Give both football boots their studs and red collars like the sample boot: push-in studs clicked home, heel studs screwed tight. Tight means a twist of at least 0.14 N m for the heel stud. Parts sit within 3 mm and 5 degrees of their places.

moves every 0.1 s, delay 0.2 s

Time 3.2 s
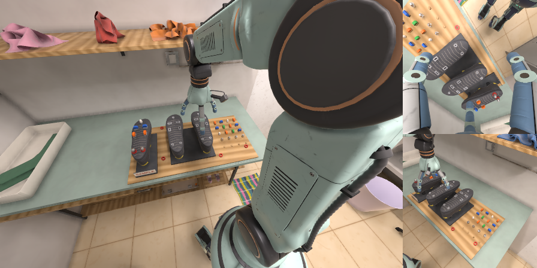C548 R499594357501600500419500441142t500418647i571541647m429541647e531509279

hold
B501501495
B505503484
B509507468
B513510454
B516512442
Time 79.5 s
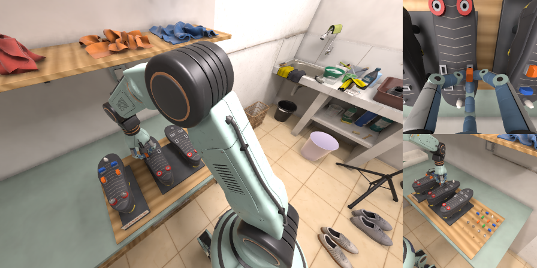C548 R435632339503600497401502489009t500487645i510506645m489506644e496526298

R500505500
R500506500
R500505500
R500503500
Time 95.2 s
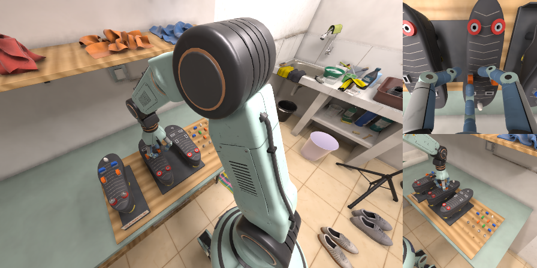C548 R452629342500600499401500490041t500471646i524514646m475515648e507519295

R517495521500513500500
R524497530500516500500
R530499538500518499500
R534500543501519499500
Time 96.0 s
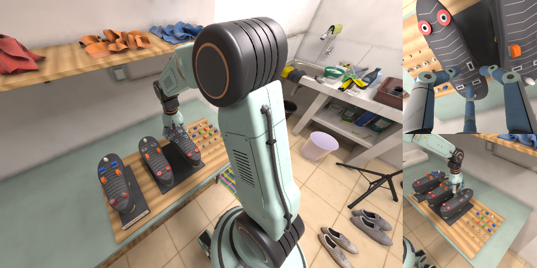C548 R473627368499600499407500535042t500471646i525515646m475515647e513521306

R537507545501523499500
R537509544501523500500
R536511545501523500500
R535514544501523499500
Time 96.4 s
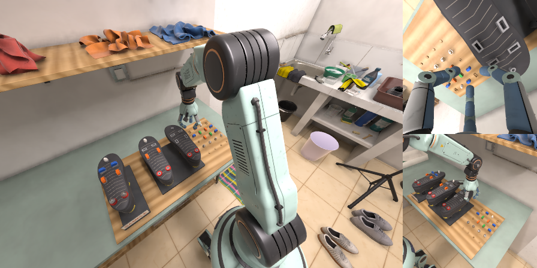C548 R490630388500600499424500565042t500471646i525515646m475515647e517528317

R534518543501522499500
R533522542501521500500
R532528540501520500500
R529533536501518500500
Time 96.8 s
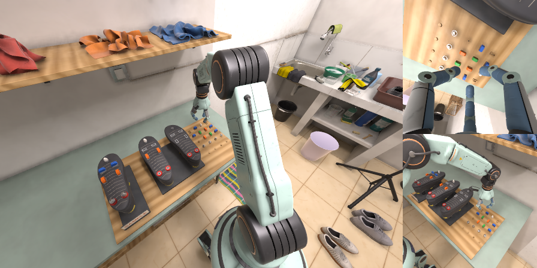C548 R506636407500600500451500587042t500471646i525515646m475515647e522539332

R524540530501517499500
R517543522501516499500
R510539513501513500500
R505531506501509500500
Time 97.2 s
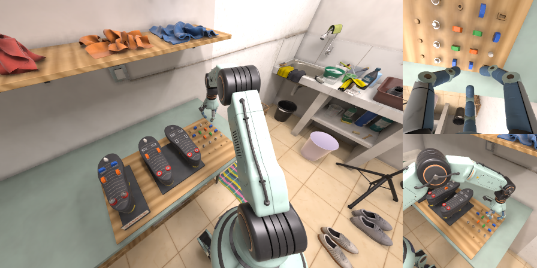C548 R518652421500600499477501597042t500471646i525515646m475515647e526555344

R501520502501505500500
R500511501
R499505500
hold
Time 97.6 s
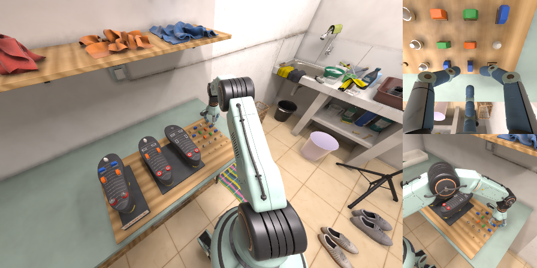C548 R520664424500600500489500599042t500471646i525515646m475515647e527561347

hold
hold
hold
hold
hold
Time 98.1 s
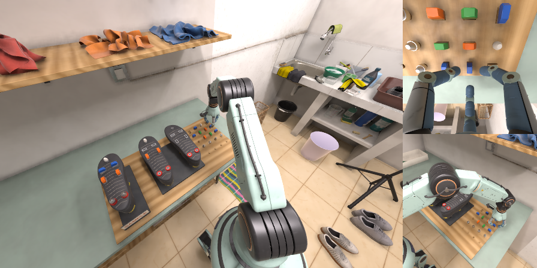C548 R520664424500600500489500599042t500471646i525515646m475515647e526561347

R500508499t500511500i491494500m510494500
R500515498500499500500
R500516498t500512500i490494500m511493500
R500512500t500502499i498499499m503498498
R500507500t500508496i489494495m511493494
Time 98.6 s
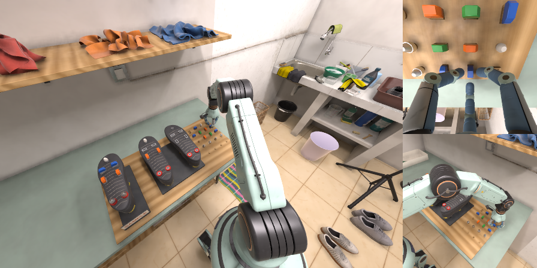C548 R520669423500600500488500599022t500482646i517510646m484510647e526563348

Rt500503500i496498500m503498500
Ri498499502m501499502
Rt500501500i497498499m503499499
Rt500509494i487492491m515492490
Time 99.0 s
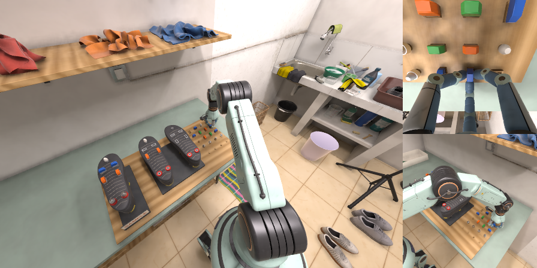C548 R520671423500600500488500599014t500486646i513508646m487507646e526564348

Rt500516490i478487483m523487482
Rm521488484
hold
R500498499m519489486
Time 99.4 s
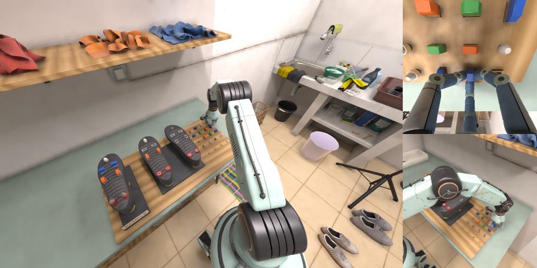C548 R520671423500600500488500599009t500488644i511507645m490506644e526564348

R500495500
R500491500
R500488499
R499482499
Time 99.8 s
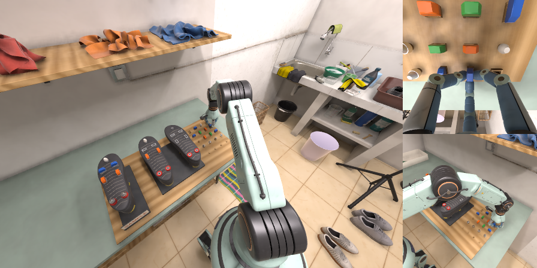C548 R520669423500600500488500599009t500488644i511507644m490505643e526563348

R497475499
R492466494
R486458488499500501500
R477456480
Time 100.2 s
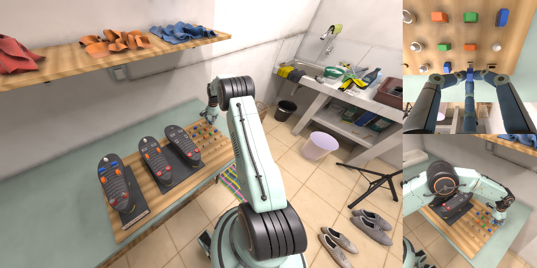C548 R518658422500600500488500599009t500488644i511507644m490505643e526556344

R469459473
R461464467
R458471464i481487486m519490487
R456477463499500501500
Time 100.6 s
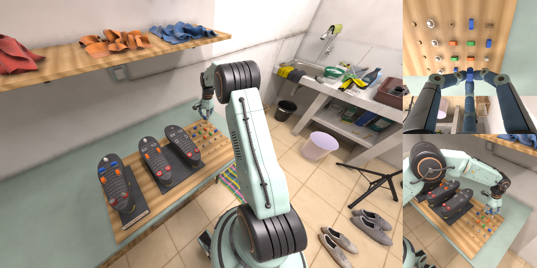C548 R505640411499600500488500599009t500488644i511507644m490505643e521541333

R454482462498500501500
R454486462
R453488461499501501500
R453491460
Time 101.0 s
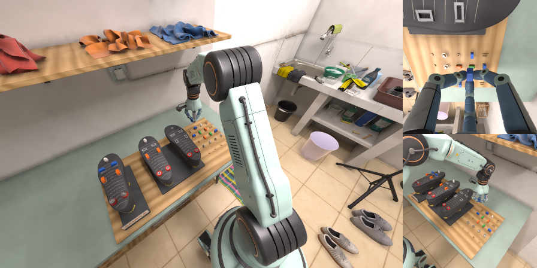C548 R485632395499600499488501599009t500487644i511506644m490505643e514532321

R453493460499500501500
R453495461
R453496461498500501500
R452498460
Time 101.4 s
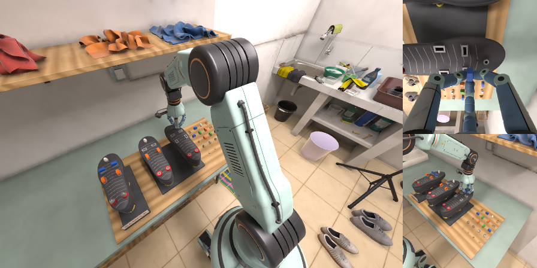C548 R464628377498600499489501599009t500487644i511506644m490505643e507528312

R453499460
R454500461
R458502465
R466505471499500501500
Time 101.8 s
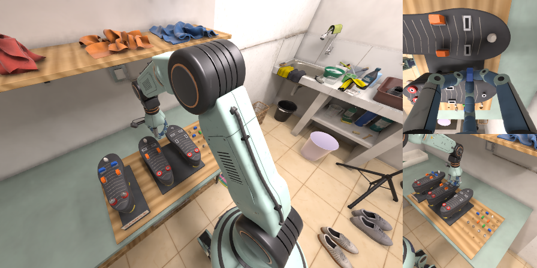C548 R443628360498600498489502599009t500487644i511506644m490505643e500527306

R475507479
R486507489
R494507495500500501500
hold
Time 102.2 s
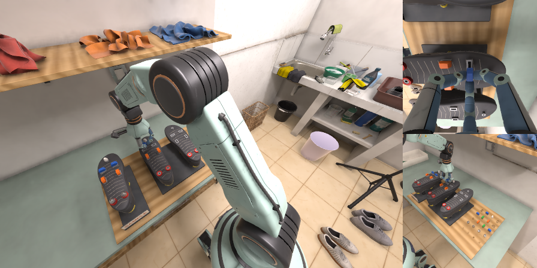C548 R431630350497600498489502599009t500487644i511506644m490505643e494529303

R500501500
hold
hold
hold
hold
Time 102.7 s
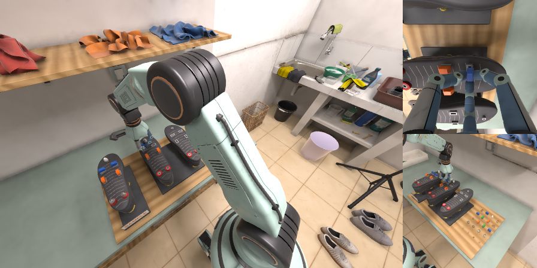C548 R431632350497600498489502599009t500487644i511506644m490505643e494530303

hold
R501502500497500501500t500515491m519491488
R501503501494500502500
R500505501495499502500
R500507500
R501507499500500500500
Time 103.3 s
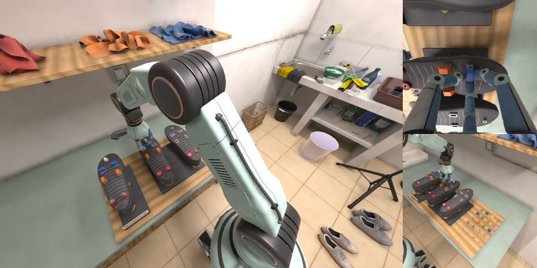C548 R431632350495600492489507599009t500488644i511506644m490506644e493531305

R500506499
hold
hold
hold
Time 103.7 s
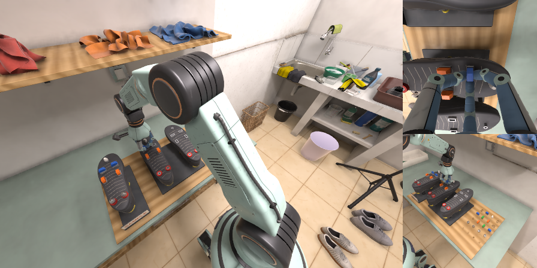C548 R431635350494600492488508599009t500488644i511506644m490506644e493532306

hold
Rt500508496i489493494m510495495
R500499501t500499500i499500500m501500500
Rt500498500i502501500m498501500
Rt500496500i503502500m497502500
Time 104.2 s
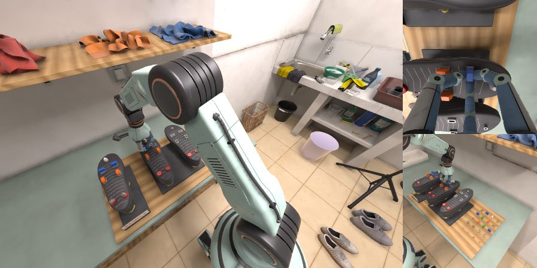C548 R431635350494600492488508599010t500487644i512507645m490506644e493532306

Rt500494500i505503500m494504500
Rt500492501i506504501m493504501
R500499500t500494502m493504502
R500497500i503502501
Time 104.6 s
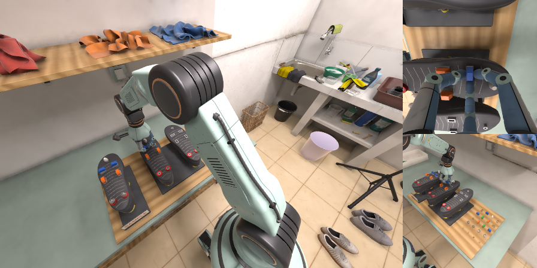C548 R431635350494600492488507599020t500481645i516509645m486509644e493532306

R499494499501500500500i502501501
R497491497502500499500
R492488493504500497500t500499500
R488488489506500496500
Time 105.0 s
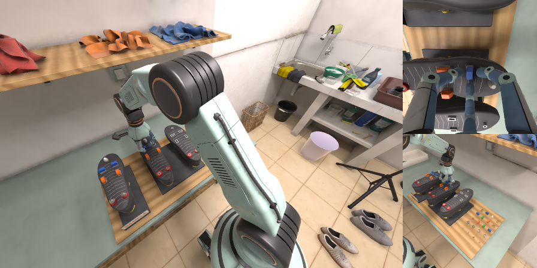C548 R430633350495600493488506599030t500477646i520512646m480512646e493531304

R487494489505500497500
R489500491502500498500
R493505495501500499500
R498509499
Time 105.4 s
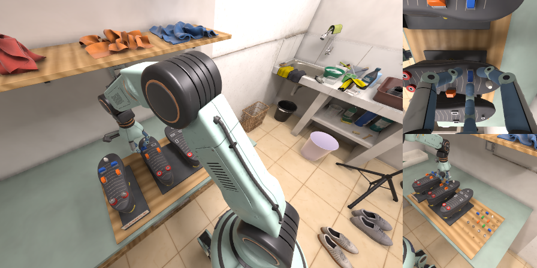C548 R426629346499600500488500599031t500476646i520512646m480512646e491531301

R500510500
R501511499m498501502
R500511499m496502503
R499509499
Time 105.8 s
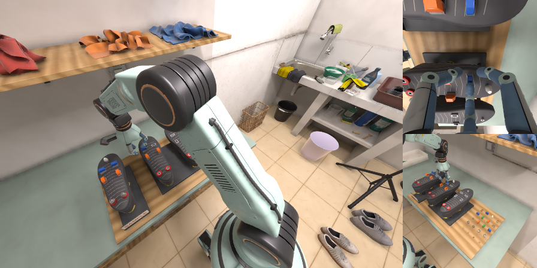C548 R424631346500600501488499599029t500476646i520512646m482511644e489531301

R498503499m494503505
R498496499m493503506
R499496499
Rm495502503
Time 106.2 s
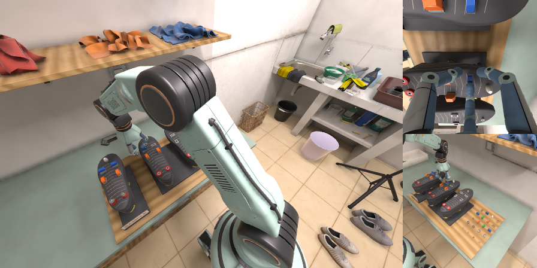C548 R424631345500600501488499599031t500476646i520512646m481511645e490531301

hold
Rm498501501
Rt500495500i505503500m494503500
R501498500m493503500
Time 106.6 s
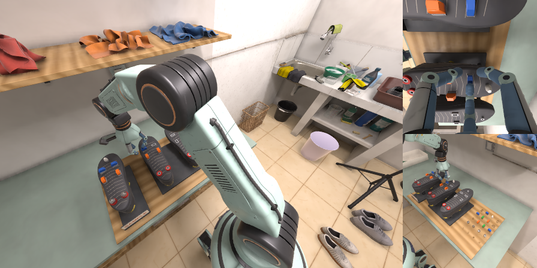C548 R424630345500600500488500599033t500476646i520512646m477513648e490531301

R502495501m493503499
R507496505m499501498
R514498510m503499498
R524499516
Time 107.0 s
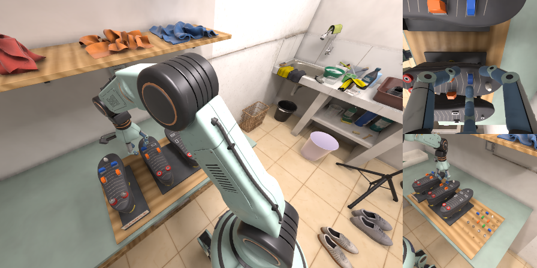C548 R426629346500600500488500599044t500471646i525515646m471516648e491530301

R533499522
R541499528
R548499532
R549500532
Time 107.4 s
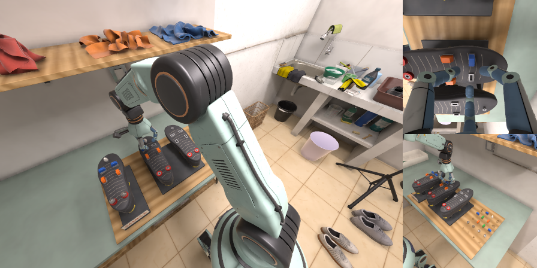C548 R440628355499600500488500599042t500471646i525515647m474515646e498527303

R549501533
R550501533
R550501533
R550503533
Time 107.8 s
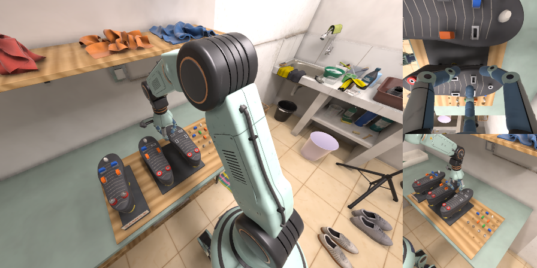C548 R462629369499600500488500599042t500471646i525515647m474515646e508524307

R549505533
R548506533
R549508533
R548511532
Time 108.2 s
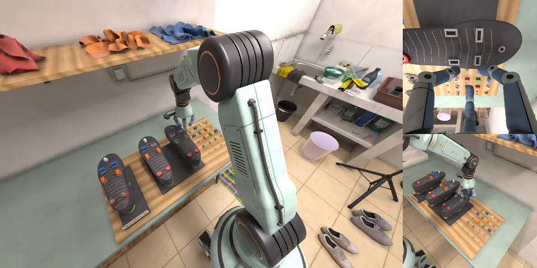C548 R485630384499600500488500599042t500471646i525515647m474515646e515526314

R549513533
R547517532
R546521531
R543527529501501499500
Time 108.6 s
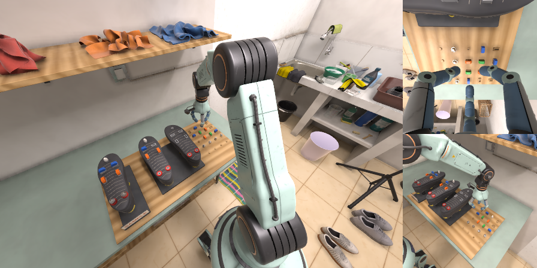C548 R506636398499600499488501599042t500471646i525515647m474515646e522531324

R540533527
R533540522
R524542516
R514538510
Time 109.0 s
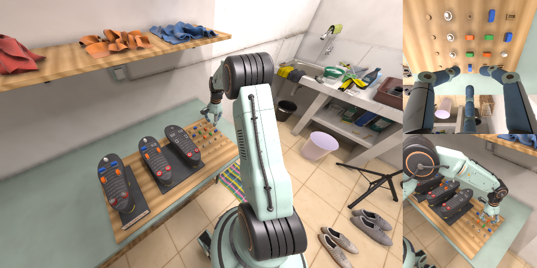C548 R524651409500600499489501599042t500471646i525515647m474515646e528542335

R506531505
R502520501
R501511500
R500504500
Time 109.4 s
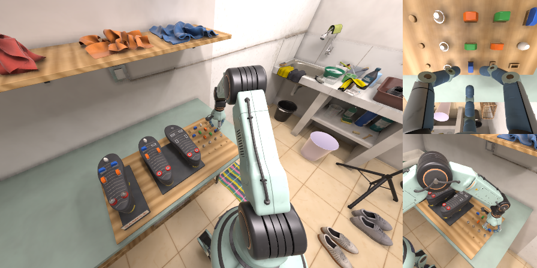C548 R528664412500600500489500599042t500471646i525515647m474515646e530550342

hold
hold
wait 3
R500507500t500511500i490494500m510494500
R499514500499499500500
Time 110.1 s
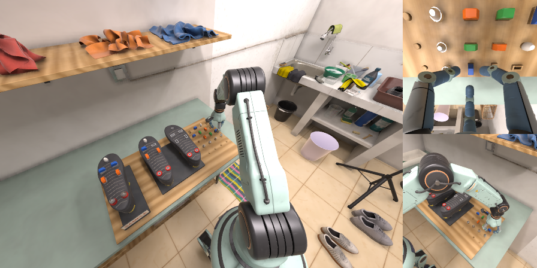C548 R528665412500600500489500599042t500471646i525515647m474515646e530551342

R499515500t500512500i490494500m510494500
R500511501t500502499i497498499m503498499
R500506500t500509496i489493494m511494494
Rt500502500i497498499m503499499
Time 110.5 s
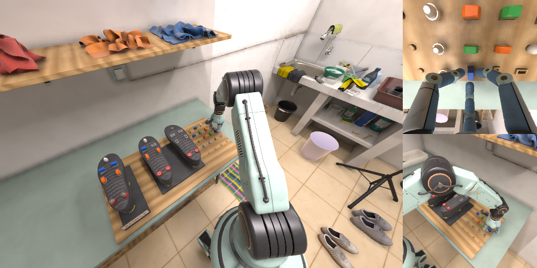C548 R528670412500600499488501599020t500483647i516509647m484509647e530554344

Rt500509497i489494495m511494495
Rt500515493i481489488m519489489
Rt500518489i476486483m524487483
Rt500517490m522487484
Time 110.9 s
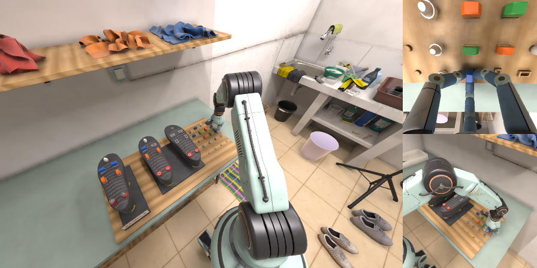C548 R528671412500600499488501599012t500487645i512507645m488507645e530555344

hold
Rt500515491
R500498499m521488485
R500496499
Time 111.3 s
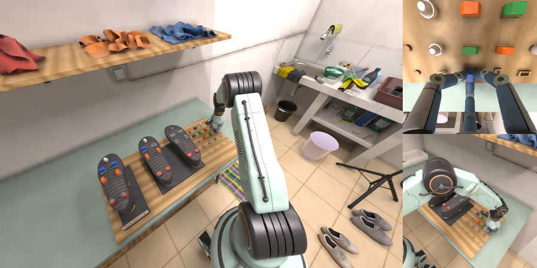C548 R528671412500600499488501599009t500488644i511507645m489506644e530555344

R500492499
R500487500
R499481500
R497475499
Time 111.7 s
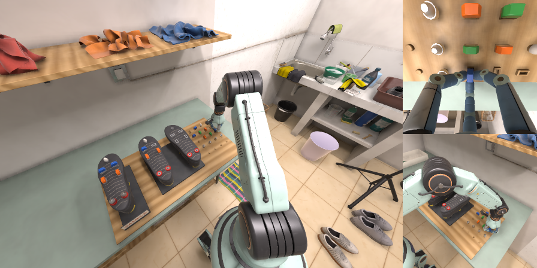C548 R528669412500600499488501599009t500488644i511507645m489506644e530553343

R492465495
R485457490500500501500
R475455483
R466457478499500500500
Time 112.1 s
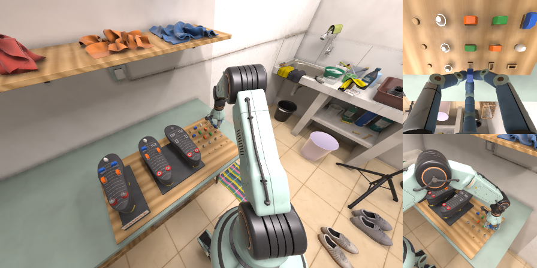C548 R525655411500600500488500599009t500488644i511507645m489506644e528543336

R458462473
R453470470499500501500
R450477468
R450482467498500501500
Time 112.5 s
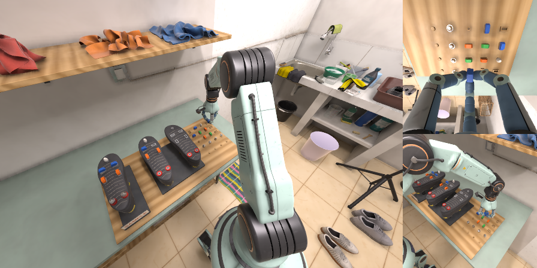C548 R509638400499600500488500599009t500488644i511507645m489506644e522532324

R448485466
R448489466t500516491i479485484m522489486
R447492466499500501500
R446494466
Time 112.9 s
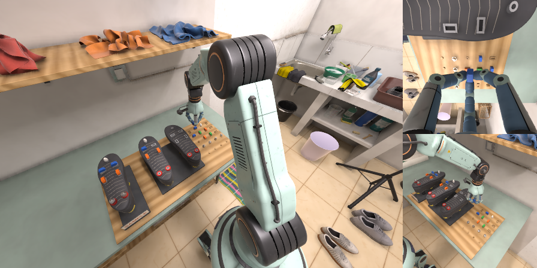C548 R487630386499600499488501599009t500488644i511507645m489506644e515526314

R447496466499500501500
R448498466
R450500468499500501500
R453501469
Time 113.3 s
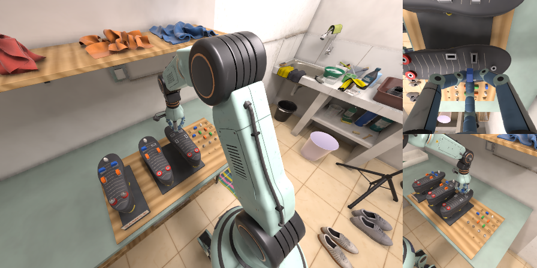C548 R463628371498600498488502599009t500488645i511506645m490506644e507525308

R463505475499500501500
R473508482
R484508491
R493507496
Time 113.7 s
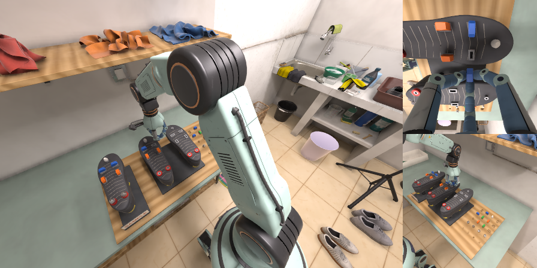C548 R444629359498600497488502599009t500488645i511506645m490506644e499527305

hold
R500501500500500501500
hold
hold
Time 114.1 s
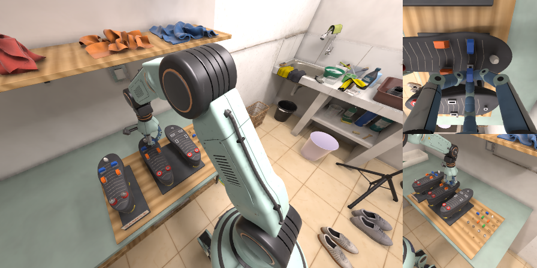C548 R441631357497600497488502599009t500488645i511506645m490506644e498528305

hold
Ri478486483m521489486
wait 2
R500502500497501500500
R500503500495502499500
R500505501
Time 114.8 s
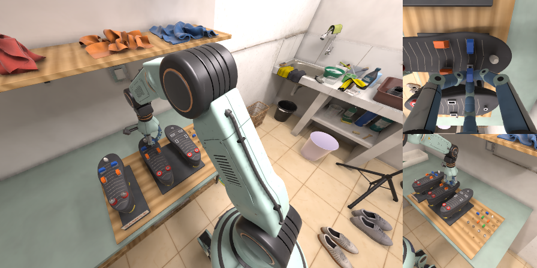C548 R441631357497600497489503599009t500488645i511506645m490506644e498529306

R500508500
R500508500
R500506500
R500504500
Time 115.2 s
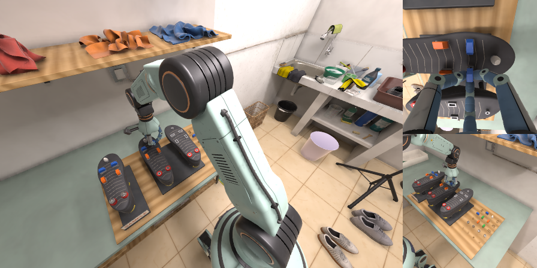C548 R441634357497600493490507599009t500488645i511506645m490506644e497530308

hold
hold
R500500500t500513493i483490488m515492490
R500499500t500504498i494496497m506497497
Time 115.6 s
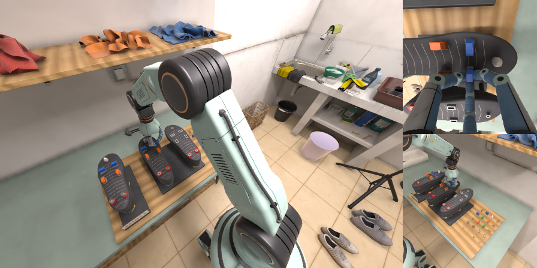C548 R441635357497600493490507599009t500488645i511506645m490506644e497531308

Rt500499500i501500500m499500500
Rt500497500i502501500m497501500
Rt500495500i504502500m496502500
Rt500492500i506504500m492505501
R500499500t500492501i507504501
R500497500t500495501i505503501
